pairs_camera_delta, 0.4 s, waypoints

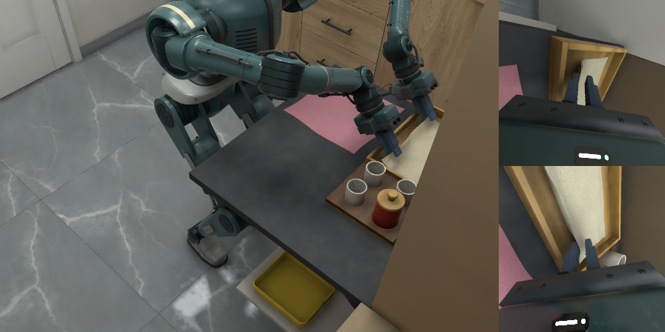R 372 -37 1335, 49 84 24, 55 -8 -83, 14. L 495 -137 1428, 49 84 24, 55 -8 -83, 13. Base. Camera 1001, 0 -67 -74

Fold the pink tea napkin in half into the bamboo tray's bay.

R: position x=-8 y=-13 z=-3 rotation rx=+0.2 ry=-0.2 rz=+0.2 grip=-1 | L: position x=-8 y=-14 z=-4 rotation rx=+0.3 ry=-0.2 rz=+0.2 | base forward=+0 left=+0 turn_left=+0.0
